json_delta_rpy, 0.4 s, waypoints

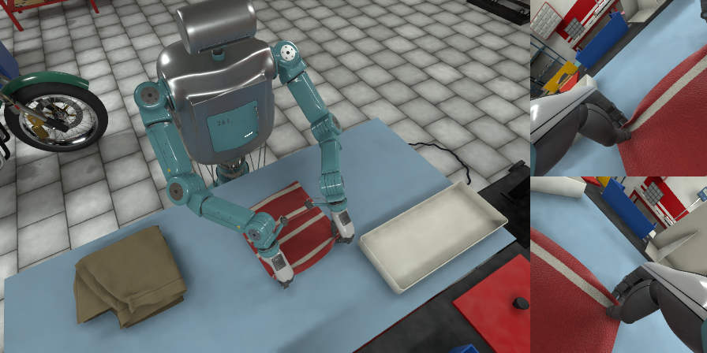R 663 -92 16, -3 -1 -100, 100 6 -3, 10, tips 15 30 125, 21 58 125, 4 53 126. L 640 146 16, -3 -1 -100, -100 -9 3, 8, tips 14 -31 125, 21 -53 126, 4 -53 126. Base. Camera 904 -256 956, -53 26 -81, 47 88 -2

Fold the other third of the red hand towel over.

{"right": {"position": {"x": -1.2, "y": -1.2, "z": -5.1}, "rotation": {"roll": 0.0, "pitch": 0.1, "yaw": -0.1}, "grip": 0.00, "thumb": {"thumb_x": 0.0, "thumb_y": 2.3, "thumb_z": -0.9}, "index": {"index_x": 0.0, "index_y": -7.1, "index_z": 0.2}, "middle": {"middle_x": 0.0, "middle_y": -6.1, "middle_z": -1.1}}, "left": {"position": {"x": -2.5, "y": 0.8, "z": -4.9}, "rotation": {"roll": 0.1, "pitch": 0.0, "yaw": 0.1}, "grip": 0.00, "thumb": {"thumb_x": 3.1, "thumb_y": -25.8, "thumb_z": -8.5}, "index": {"index_x": -2.1, "index_y": 18.2, "index_z": -7.0}, "middle": {"middle_x": 0.4, "middle_y": 10.0, "middle_z": -3.8}}, "base": {"forward": -0.1, "left": 0.0, "turn_left": 0.0}}
